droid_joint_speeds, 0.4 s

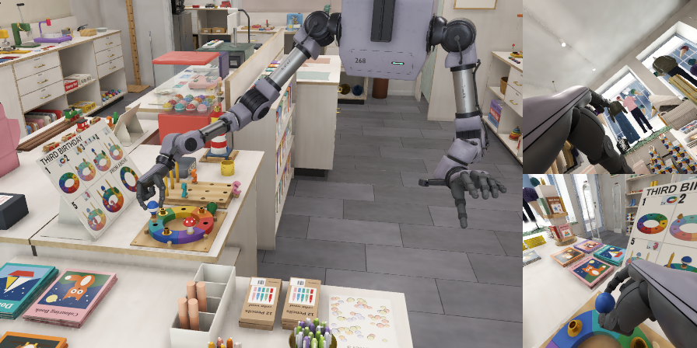R joints 24 33 51 45 -33 37, 607 -570 89, 47 44 -77, 63 -78 -6, 18, tips 14 24 124, 22 69 125, 5 45 63, -12 43 56, -28 40 51. L joints 0 15 110 123 26 -112, 602 333 270, 84 30 -45, -42 -16 -89, 96, tips 15 12 123, 26 -105 124, 5 -106 125, -16 -106 122, -40 -102 103. Torso joints 582. Base. Camera 1654 290 779, -83 -38 -41, -42 91 -1

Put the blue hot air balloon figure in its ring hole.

[0.00, 0.00, 0.00, 0.00, 0.00, 0.00, 0.97, 0.000, 0.000, 0.000, 0.000, 0.000, 0.000, 0.000, 0.000, 0.000, 0.000, 0.000, 0.000, 0.000, 0.000, 0.000, 0.00, 0.00, 0.00, 0.00, 0.00, 0.00, 0.00, 0.000, 0.000, 0.000, 0.000, 0.000, 0.000, 0.000, 0.000, 0.000, 0.000, 0.000, 0.000, 0.000, 0.000, 0.000, 0.000, 0.000, 0.000, 0.000]
